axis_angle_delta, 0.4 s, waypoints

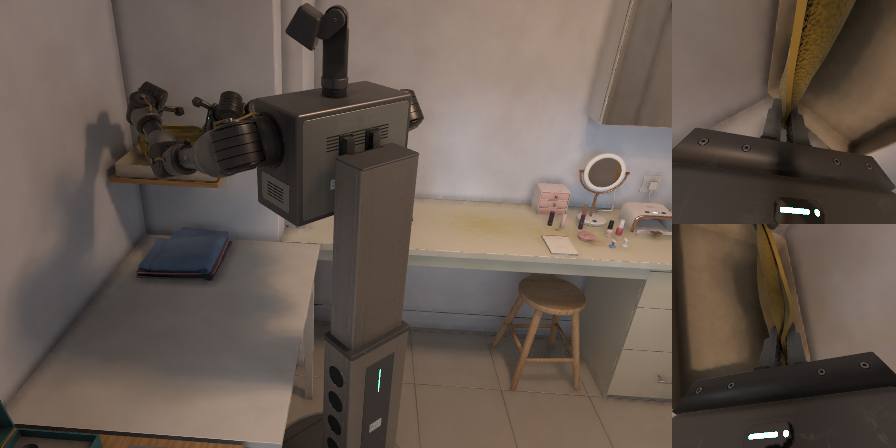R 705 39 480, 78 12 -61, 57 -54 62, 9. L 825 167 481, 66 -16 -74, -57 53 -63, 9. Base. Camera -945 822 1062, 68 -57 -46, -63 -77 3

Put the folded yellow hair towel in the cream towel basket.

right position: -2.8 2.7 -2.7; rotation: 0.68 0.73 -0.02 6.4; gripper: 0.7
left position: -2.8 2.7 -2.8; rotation: 0.69 0.72 -0.03 6.5; gripper: 0.5
base: 0.0 0.0 0.0
